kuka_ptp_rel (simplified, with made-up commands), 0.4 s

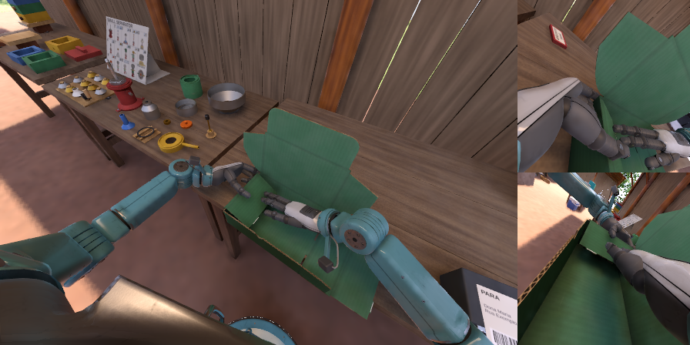R joints 32 21 -51 107 44 -56 -4, 404 37 804, -3 26 -97, 50 84 21, 30, tips 55 104 75, 27 144 97, 4 155 101. L joints 21 34 -21 81 117 -54 6, 483 153 855, -23 -97 -10, -96 21 21, 66, tips 18 7 123, 15 -104 124, 6 -44 74. Torso joints 282. Base. Head 20 50. Camera 150 26 1333, 61 22 -76, 34 -94 0

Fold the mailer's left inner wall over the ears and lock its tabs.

R: PTP_REL {A1 2.51, A2 -4.23, A3 -2.43, A4 -4.59, A5 -3.33, A6 -4.79, A7 2.33}
R: GRIP(27.1)
R: SET_middle({middle_x 0.2, middle_y -2.4, middle_z 1.2})
L: PTP_REL {A1 -0.06, A2 0.04, A3 -0.01, A4 0.15, A5 -0.04, A6 0.08, A7 0.06}
L: GRIP(63.8)
